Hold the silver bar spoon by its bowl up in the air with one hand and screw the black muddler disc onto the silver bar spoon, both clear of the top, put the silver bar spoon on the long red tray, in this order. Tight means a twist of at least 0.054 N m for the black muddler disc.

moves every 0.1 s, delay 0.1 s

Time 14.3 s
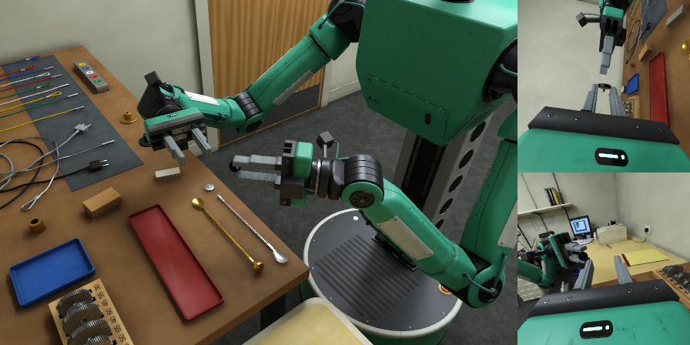C540 R470609391547501412412500453040e490655506 L488610384401500517500600500022e610673373

R501499501
hold
R502499501499500500506
R508500501 L501499501
R516500501500500500500
R526500502
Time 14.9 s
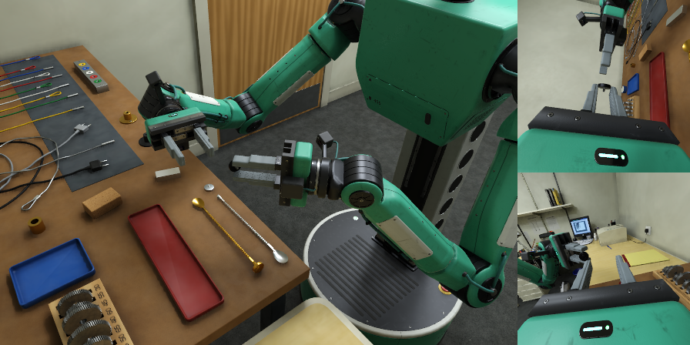C540 R470609391547500412412500453046e491656506 L488609384401500517500600500022e610673373

R534501501
R533502496
R525500492
R516500491 L501499500
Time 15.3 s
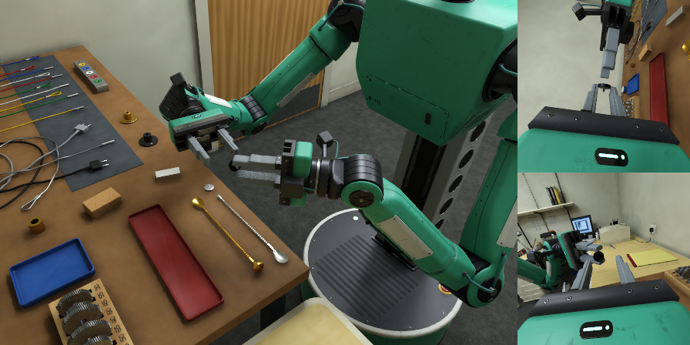C540 R483610391547500412412500453046e494659509 L488609384401500517500600500022e610673373

R508499493
R503499496
hold
hold
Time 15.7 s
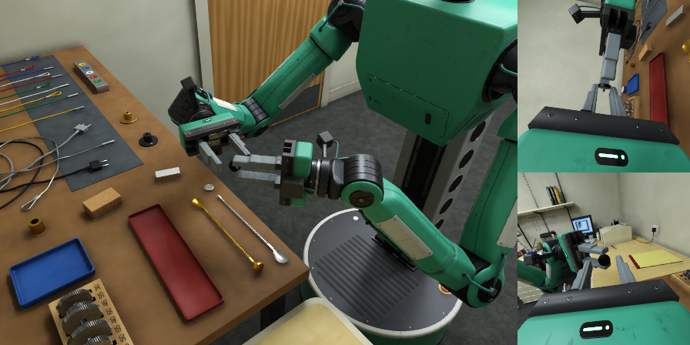C540 R487610388547500412412500453046e495660507 L488609384401500517500600500022e610673373

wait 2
R502499498500500500488
R503498496
R504498494
R504499495
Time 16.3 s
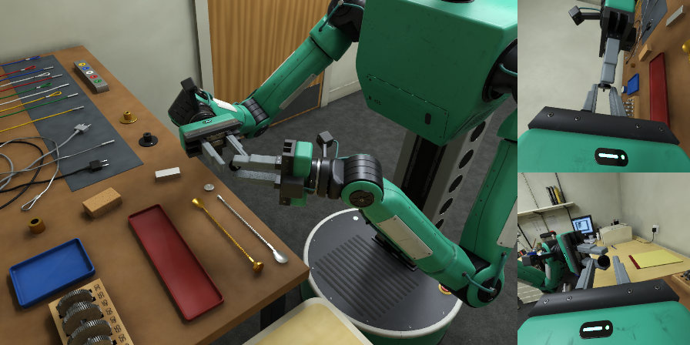C540 R488610387547500412412500453034e495660506 L488609384401500517500600500022e610673373

R503499497
hold
hold
R501499501500500500466
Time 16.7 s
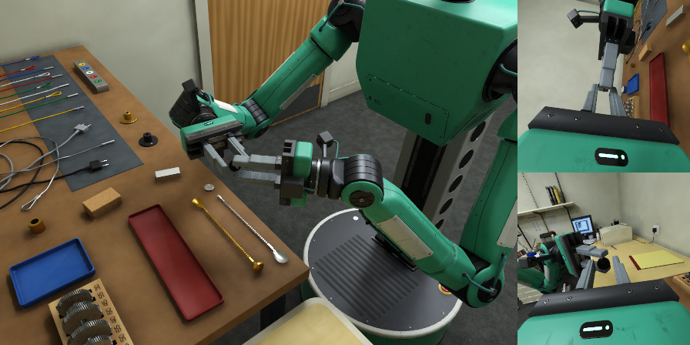C540 R488610385547500412412500453034e495660505 L488609384401500517500600500022e610673373

hold
hold
hold
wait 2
L501499500500500500520
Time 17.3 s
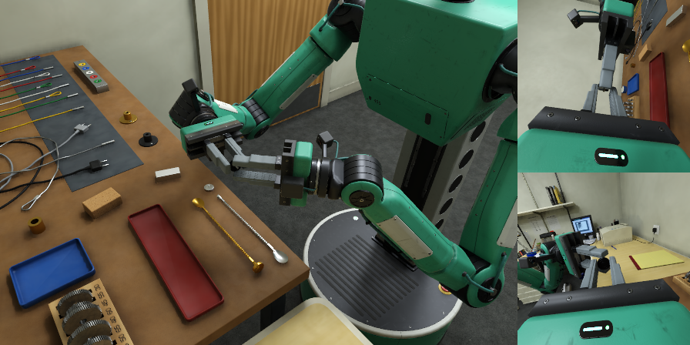C540 R488610385547500412412500453022e495660505 L488609384401500517500600500022e610673373

hold
hold
hold
L503499499
L506499497
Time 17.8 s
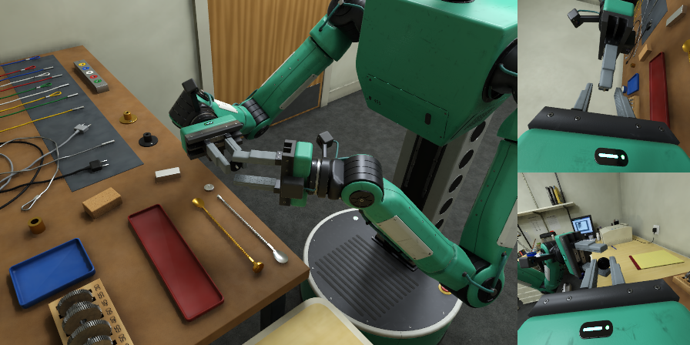C540 R488610385547500412412500453022e495660505 L488609384401500517500600500042e610673373

L511499493499500500500
L517499490498501500500
L520499488495503501500
L520498489491506502500
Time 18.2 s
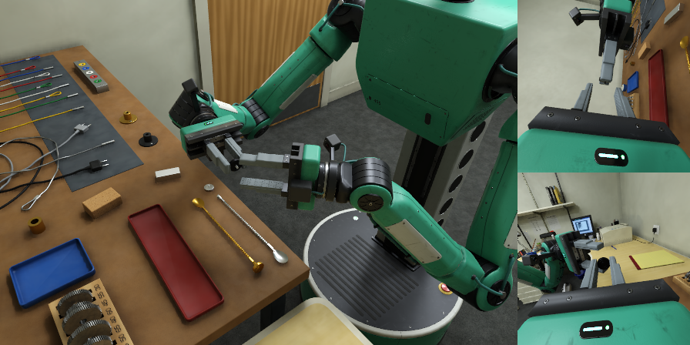C540 R488610385547500412412500453022e495660505 L492609381402500518500600499042e614673370

L516498495487509502500
L511498502483512503500
L507500505479515503500
L506502505478516504500
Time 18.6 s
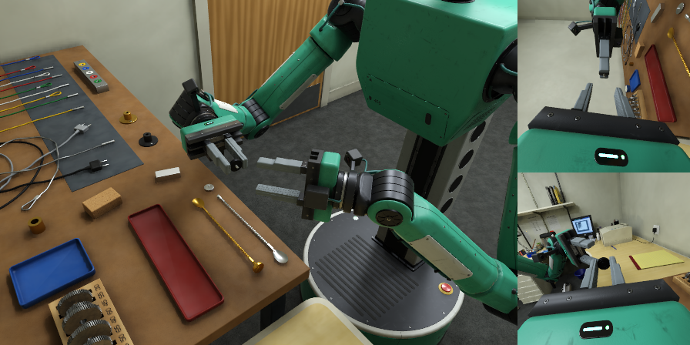C540 R489610385547500412412500453022e495660505 L499609378404501530495598480042e625665354

L507503505478516504500
L508506505478515504500
L508508505477515504500
R500499501501500499500 L509511504477516504500
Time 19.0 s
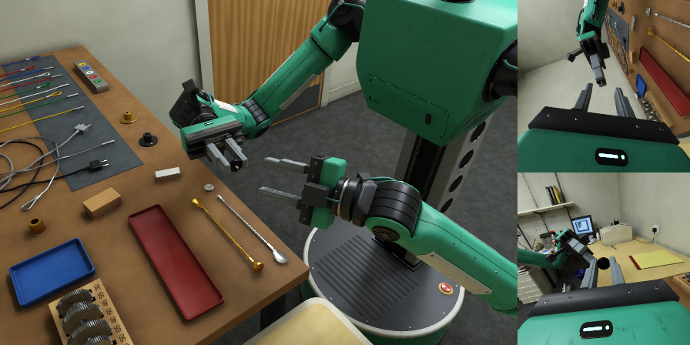C540 R489610385547500412412500453022e495660505 L501611380413508549482586453042e629653341

R500499501501500497500e502501497 L509513502477516504500
R501499501502500497500e503501497 L509516501477516503500
R501499501502500497500e501500498 L509518500477516503500
R501499501501500497500 L509519498478515504500
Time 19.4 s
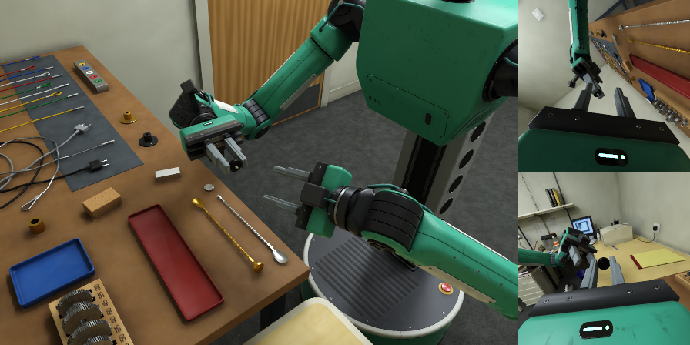C540 R488610385547500412412503453022e496660504 L505616380424520561466568435042e628647337

R500499501501500498500 L509521497478515504500
R501499501 L509523495477515504500
R501499501 L510525493477516503500
L510527491477516503500
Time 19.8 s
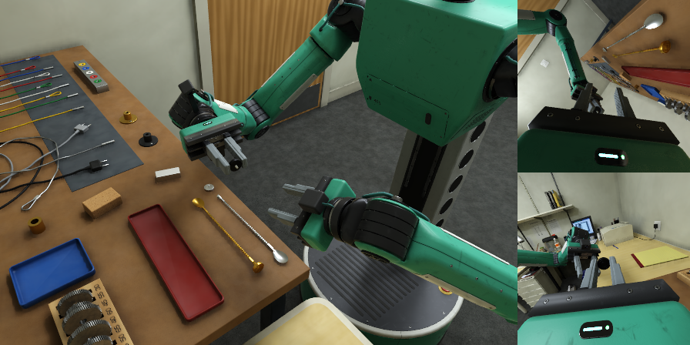C540 R488610385547500412412507453022e495660504 L509626379438540567444538426042e627643334

L508527491478515503500
L507528491480513503500
L505528494482512503500
L502529498486509502500
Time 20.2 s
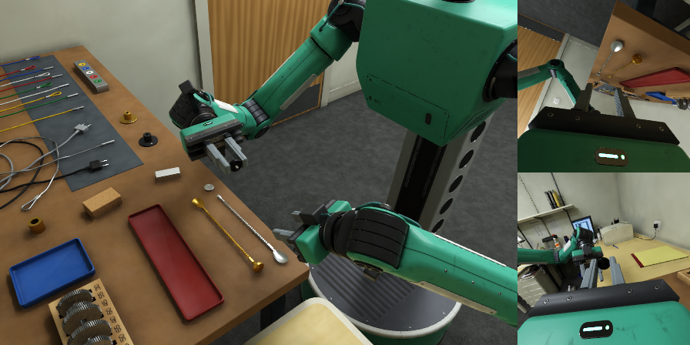C540 R488610385547500412412507453022e495660504 L512638374450558564427511433042e626640332

L498527502491506501500
L496523506496503501500
L496517506
L498511505499500500500
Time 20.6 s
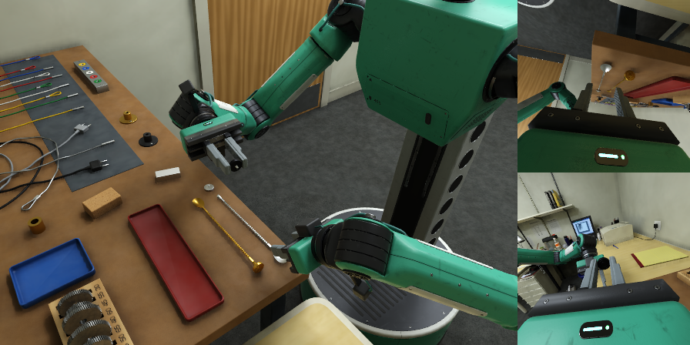C540 R489610385547500412412507453022e495660504 L512649374455566560421501439042e625641333

L499505503
hold
hold
hold
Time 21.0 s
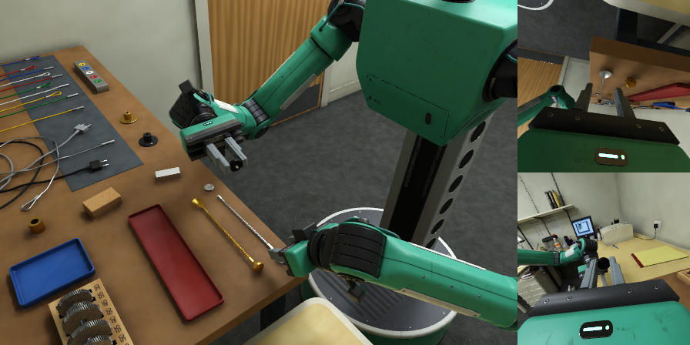C540 R489610385547500412412507453022e495660504 L510653376455566559420500439042e624643334

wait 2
L500499502500500500489
L499501503
L499502504
L499502504
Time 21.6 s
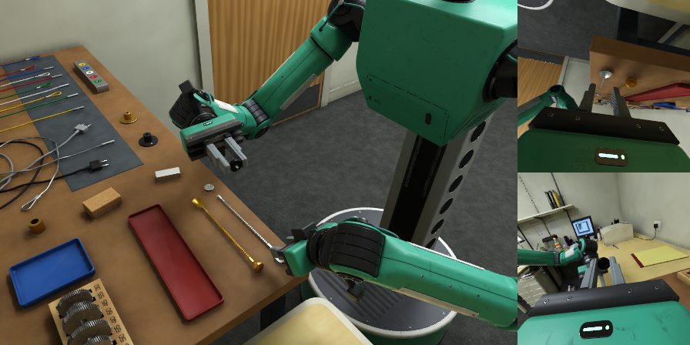C540 R489610385547500412412507453022e495660504 L510654376455566559420500439031e624643334

L499503504
L499504503
L500504502
L500504501
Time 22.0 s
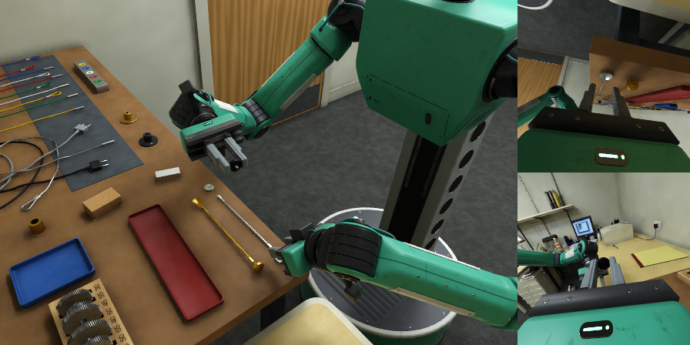C540 R488610385547500412412507453022e495660504 L509655377455566559420500439031e624644335

L500505501e499506504
L501505501
L501504500
L501504500
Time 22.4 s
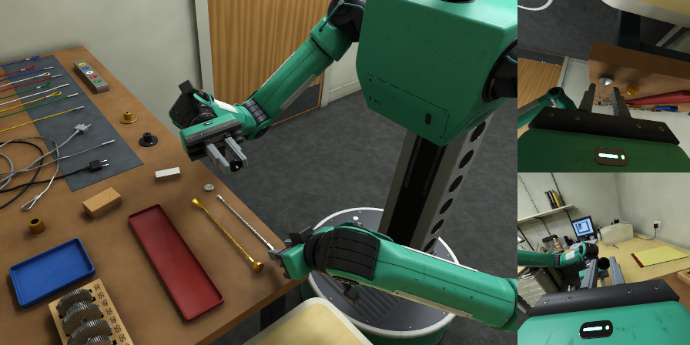C540 R488610385547500412412507453022e495660504 L510658377455566559420500439031e624646336

L501505501
L500504501
L500504501
L501504501
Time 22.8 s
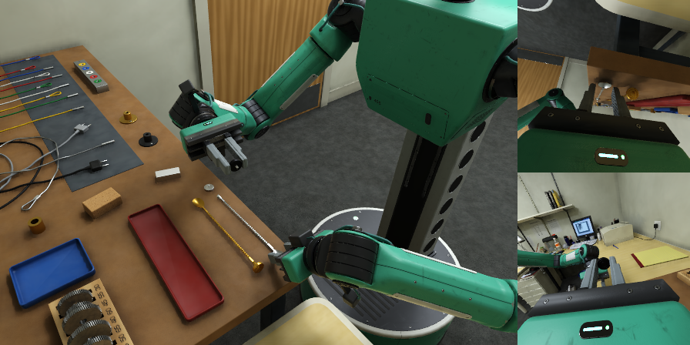C540 R489610385547500412412507453022e495660504 L509660377455566559420500439031e624646336

L501504501
L501503500
L501499501
hold
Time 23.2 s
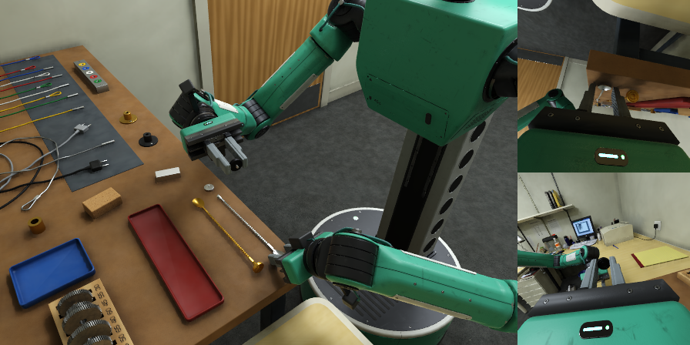C540 R489610385547500412412507453022e495660504 L510661377454566560420500439031e625647337

hold
L500499500
hold
hold
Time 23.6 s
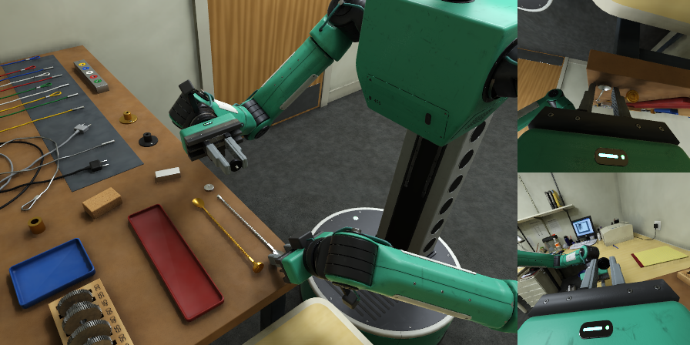C540 R489610385547500412412507453022e495660504 L509661377455566559421500439031e625647337

L501499500
L501499499500500500469
hold
L501499501
hold
